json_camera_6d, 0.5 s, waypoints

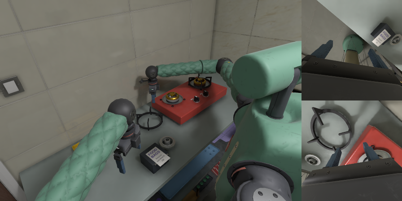R 24 -14 1339, 8 84 54, 10 -54 83, 68. L -75 212 687, 8 84 54, 40 -52 75, 110. Base. Camera 863, -7 -84 -54
{"right": {"position": [0.024, -0.014, 1.339], "rotation": [-0.992, 0.011, 0.129, 0.103, -0.544, 0.833], "gripper": 0.068}, "left": {"position": [-0.075, 0.212, 0.687], "rotation": [-0.912, -0.161, 0.378, 0.403, -0.519, 0.753], "gripper": 0.110}, "base": [0.000, 0.000, 0.000]}

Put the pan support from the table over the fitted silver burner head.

{"right": {"position": [-0.006, 0.031, 1.350], "rotation": [-0.992, 0.008, 0.128, 0.103, -0.544, 0.833], "gripper": 0.068}, "left": {"position": [-0.075, 0.212, 0.688], "rotation": [-0.912, -0.160, 0.378, 0.403, -0.521, 0.753], "gripper": 0.110}, "base": [0.000, 0.000, 0.000]}
